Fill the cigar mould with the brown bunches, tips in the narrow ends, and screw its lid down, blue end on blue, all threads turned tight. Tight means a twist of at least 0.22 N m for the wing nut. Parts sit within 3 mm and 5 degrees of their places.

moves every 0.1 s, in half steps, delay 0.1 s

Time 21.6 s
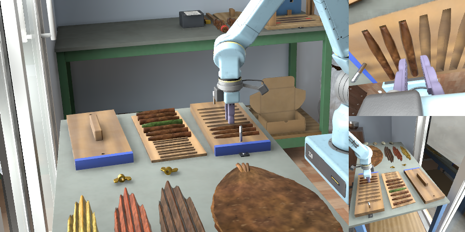C520 R527642636499600501485499599023e586534639

R407498487498496501500
R404504488498496501500
R405504487500496500500
R407504487500496500500
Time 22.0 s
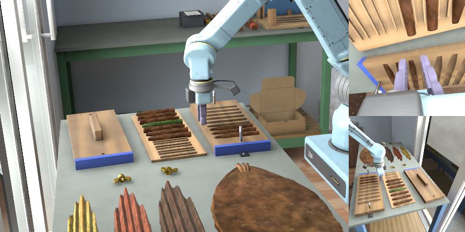C520 R507642633499600500482500598023e573542637

R413504488
R432502492499498503500
R457502494
R481500498
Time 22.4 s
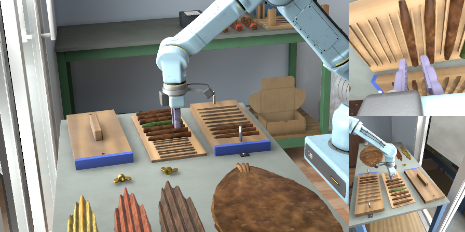C520 R492642631499600500480500598023e563549636

R493500499500500500500
hold
hold
R501516502
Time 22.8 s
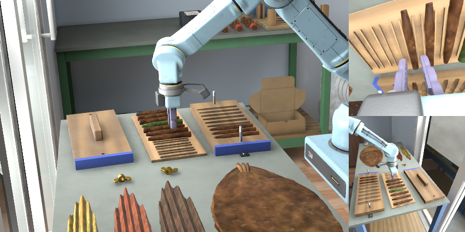C520 R491642631499600500480500598023e562550636

R501530502
R500538500e486516489
R500534500
R500524500
